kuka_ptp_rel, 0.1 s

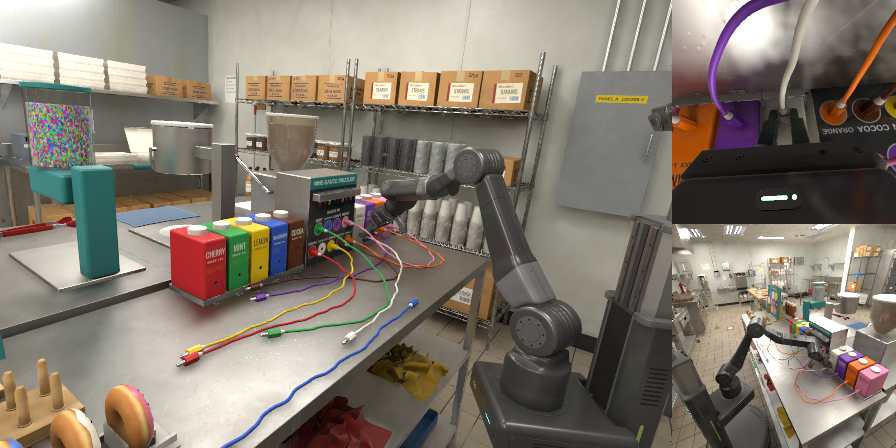R joints 52 43 59 22 41 -34, 501 -581 66, 56 -33 -76, 50 86 0, 16. Torso joints 340. Base. Camera 508 891 471, 7 -97 -25, -99 -9 7

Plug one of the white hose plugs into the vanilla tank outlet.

PTP_REL {A1 -0.10, A2 0.45, A3 -0.51, A4 0.54, A5 -0.54, A6 -0.35}
GRIP(0.3)
